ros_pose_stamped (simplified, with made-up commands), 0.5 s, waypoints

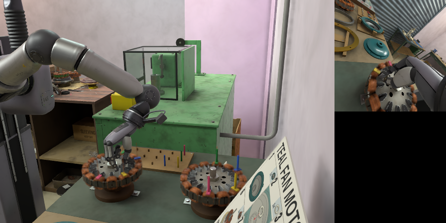R 493 -338 87, 4 -22 -98, -81 -58 9, 0, tips 13 30 104, 14 47 106, 5 37 59, -8 34 52. Base. Camera 712 -982 449, -13 94 -31, 99 13 -3
pose: {position: {x: 0.4928, y: -0.3381, z: 0.0872}, orientation: {x: 0.886, y: -0.449, z: 0.069, w: 0.087}}
gripper: {position: 0.0000}
thumb: {thumb_x: 0.0130, thumb_y: 0.0303, thumb_z: 0.1043}
index: {index_x: 0.0139, index_y: 0.0470, index_z: 0.1059}
middle: {middle_x: 0.0051, middle_y: 0.0367, middle_z: 0.0591}
ring: {ring_x: -0.0084, ring_y: 0.0338, ring_z: 0.0524}
base: {forward: 0.0000, left: 0.0000, turn_left: 0.000}

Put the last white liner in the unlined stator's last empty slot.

pose: {position: {x: 0.4930, y: -0.3380, z: 0.0834}, orientation: {x: 0.886, y: -0.449, z: 0.069, w: 0.088}}
thumb: {thumb_x: 0.0136, thumb_y: 0.0341, thumb_z: 0.1036}
index: {index_x: 0.0144, index_y: 0.0433, index_z: 0.1049}
middle: {middle_x: 0.0050, middle_y: 0.0367, middle_z: 0.0590}
ring: {ring_x: -0.0084, ring_y: 0.0338, ring_z: 0.0523}
base: {forward: 0.0000, left: 0.0002, turn_left: 0.000}
